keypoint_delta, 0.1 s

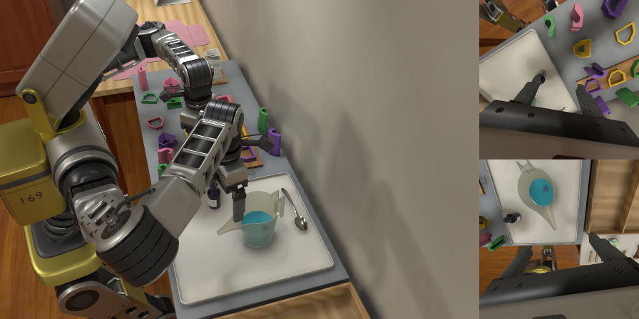R -26 685 594, 0 100 0, 46 0 -89, 110. L -98 761 859, 0 100 0, 40 0 92, 70. Base. Camera 1806, 0 70 72, 100 -1 0

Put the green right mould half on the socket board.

R500500500500500500500500500 L462516500525500477475500523 B500500500
